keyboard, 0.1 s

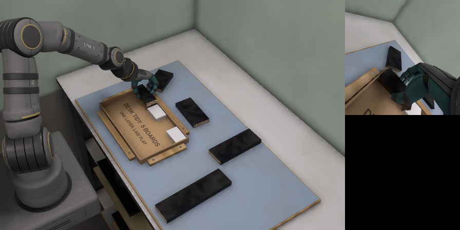R -101 953 1078, 2 100 -3, 84 0 54, 33, tips 12 16 104, 17 62 105, 3 62 105. Base. Camera 1007, -1 70 71, 100 1 0

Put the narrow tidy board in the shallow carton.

> f1 s1 i1 x15
